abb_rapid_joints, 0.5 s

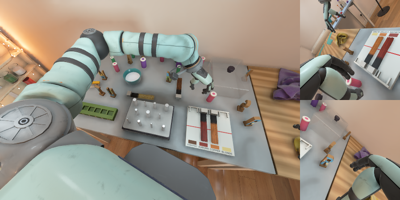R joints 10 65 6 140 86 -107 79, 391 -316 957, 0 0 -100, 100 0 0, 81, tips 13 -10 103, 18 89 104, 3 90 105. L joints 80 48 -69 105 105 -59 -3, 465 8 941, 10 -1 -99, -4 100 -1, 33, tips 13 -17 104, 18 -62 105, 4 -62 105. Torso joints 234. Base. Head 28 52. Camera 127 34 1343, 43 29 -86, 47 -88 -7
T_ROB_R: MoveAbsJ [9.9,65.2,5.9,140.4,85.5,-106.9,78.6], vmax, fine, tool0;
T_ROB_R: g_MoveTo 80.6;
T_ROB_R: Set_thumb [12.6,-10.3,103.3];
T_ROB_R: Set_index [17.8,89.0,104.3];
T_ROB_R: Set_middle [3.4,89.6,105.3];
T_ROB_L: MoveAbsJ [80.4,48.1,-69.4,104.8,105.5,-59.4,-3.4], vmax, fine, tool0;
T_ROB_L: g_MoveTo 32.7;
T_ROB_L: Set_thumb [12.9,-16.7,104.1];
T_ROB_L: Set_index [17.8,-62.1,105.1];
T_ROB_L: Set_middle [3.6,-62.0,104.9];
Set_torso [234.2];
Set_base [0.0,0.0,0.0];
Set_head [28.1,52.1];

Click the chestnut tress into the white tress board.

T_ROB_L: MoveAbsJ [76.7,46.6,-62.6,89.6,137.9,-84.4,-49.8], vmax, fine, tool0;
T_ROB_L: g_MoveTo 33.1;
T_ROB_L: Set_thumb [13.1,-17.2,104.2];
T_ROB_L: Set_index [17.8,-62.4,105.2];
